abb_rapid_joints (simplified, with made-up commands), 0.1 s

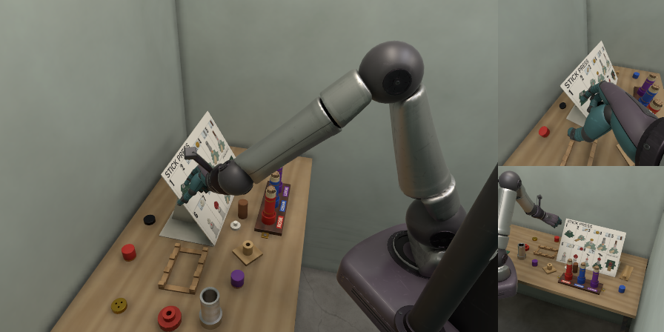R joints -51 30 4 104 93 -37 -9, 487 411 263, 35 55 -76, 85 -53 1, 42, tips 15 7 124, 15 86 126, 6 43 74, -10 41 66, -21 40 60. Torso joints 716. Base. Camera -173 602 834, 70 -41 -58, -48 -88 4
MoveAbsJ [-50.6,30.3,4.4,103.7,92.8,-36.6,-9.3], v10, fine, tool0;
g_MoveTo 42.3;
Set_thumb [15.3,7.3,124.4];
Set_index [15.0,85.9,125.7];
Set_middle [6.0,43.3,74.4];
Set_ring [-10.3,40.6,65.8];
Set_little [-21.3,39.5,59.6];
Set_torso [716.0];
Set_base [0.0,0.0,0.0];

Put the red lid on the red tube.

MoveAbsJ [-52.6,41.0,3.9,92.9,90.8,-36.9,-7.1], v500, fine, tool0;
g_MoveTo 42.4;
Set_thumb [15.3,7.4,124.5];
Set_index [15.2,86.7,125.6];
Set_middle [6.0,43.3,74.5];
Set_ring [-10.4,40.6,65.1];
Set_little [-21.1,39.7,59.5];
